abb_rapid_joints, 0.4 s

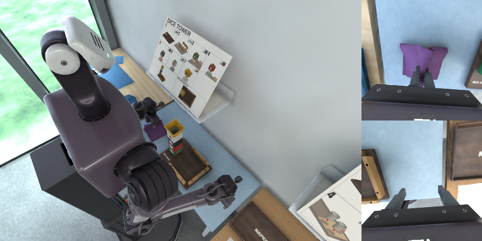R joints -20 -8 19 113 -10 -91 -11, 325 -305 114, 0 0 -100, 0 -100 0, 82. L joints -21 -4 15 105 -10 -83 -5, 331 291 70, 1 1 -100, 0 -100 -1, 9. Torso joints 923. Base. Camera 35 -388 1089, 36 47 -80, 79 -62 -1
T_ROB_R: MoveAbsJ [-20.5,-7.9,19.2,112.8,-9.7,-91.0,-10.8], vmax, fine, tool0;
T_ROB_R: g_MoveTo 81.8;
T_ROB_L: MoveAbsJ [-20.7,-4.1,14.5,105.2,-9.7,-83.4,-5.4], vmax, fine, tool0;
T_ROB_L: g_MoveTo 9.1;
Set_torso [922.7];
Set_base [0.0,0.0,0.0];

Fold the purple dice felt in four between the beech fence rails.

T_ROB_R: MoveAbsJ [-20.4,-7.9,19.2,112.8,-9.7,-91.0,-10.8], vmax, fine, tool0;
T_ROB_L: MoveAbsJ [-21.3,-5.7,14.9,112.5,-10.2,-90.1,-5.8], vmax, fine, tool0;
T_ROB_L: g_MoveTo 5.0;
Set_base [-0.1,0.2,0.0];
